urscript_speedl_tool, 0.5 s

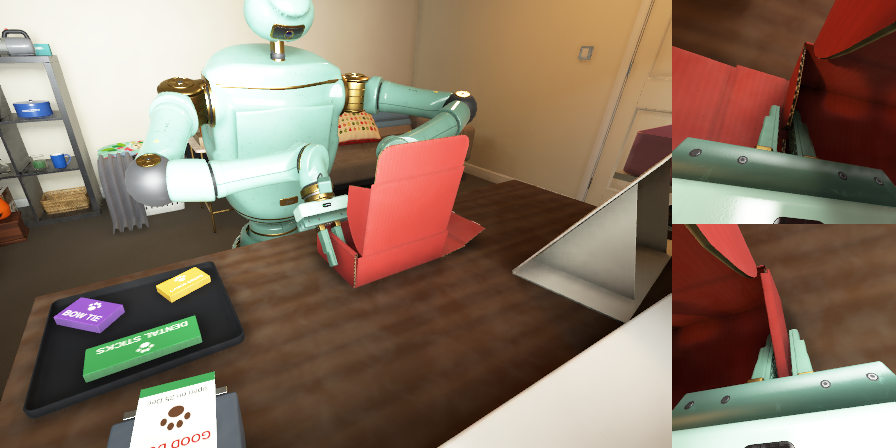R 5 374 592, 30 79 -54, -87 0 -49, 15. L 202 384 692, 31 80 -52, -86 0 -50, 14. Base. Camera 404, 0 45 89, 100 0 0

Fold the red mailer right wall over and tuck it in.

speedl(in_tool([-0.008, -0.001, 0.008, 0.00, 0.00, 0.00]), a=5) # right
rq_move(220) # right
speedl(in_tool([0.000, 0.000, 0.000, 0.00, 0.00, 0.00]), a=5) # left
rq_move(224) # left
set_base([0.000, 0.000, 0.000])
